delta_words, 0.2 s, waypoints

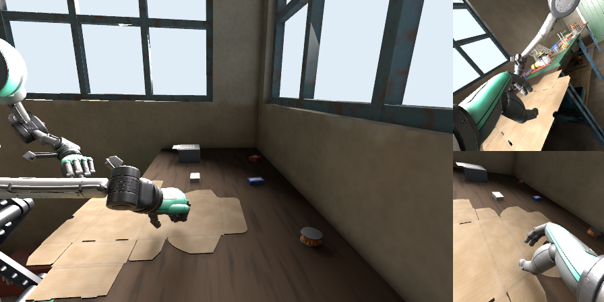R -150 324 521, -18 91 38, 72 -14 68, 40, tips 15 19 124, 24 74 125, 6 74 125, -10 40 66, -22 39 60. L -431 283 595, 42 78 -47, -54 63 56, 40, tips 15 -19 125, 24 -74 125, 6 -74 125, -10 -40 66, -22 -39 60. Base. Camera 360, 0 25 97, 100 -2 0

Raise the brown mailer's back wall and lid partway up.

R right 0 tipaway 0 close 1t500500500i500500500m500500500r500500499l500500500 L left 21 down 16 near 34 tipnear 4 cw 2 tipright 4 close 1t500500500i500500500m500500500l500500500 B500500500
